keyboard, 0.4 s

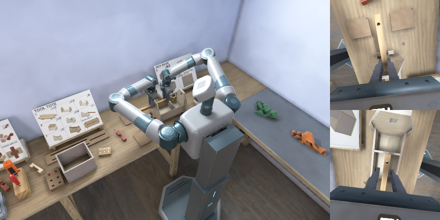R 41 1301 1399, 0 100 0, 53 0 -85, 38. L -77 1299 1324, 0 100 0, -53 0 85, 17. Base. Camera 2342, 2 71 70, 100 -3 0

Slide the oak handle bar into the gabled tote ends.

R> x38 L> x17
